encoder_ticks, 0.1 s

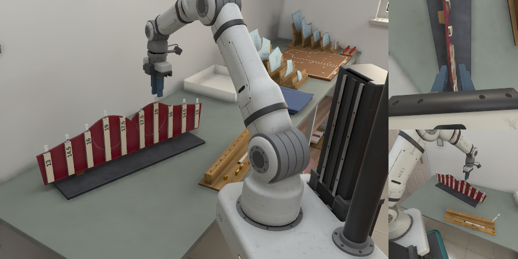R joints 74 39 79 0 62 -101, 238 -603 246, 1 -1 -100, -46 89 -1, 22. Torso joints 532. Base. Camera 461 682 768, -25 -85 -46, -97 26 4
2887,2493,2943,2053,2751,899,22,532,0,0,2048

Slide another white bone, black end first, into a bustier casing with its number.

2934,2479,2953,2053,2755,821,22,532,0,0,2048
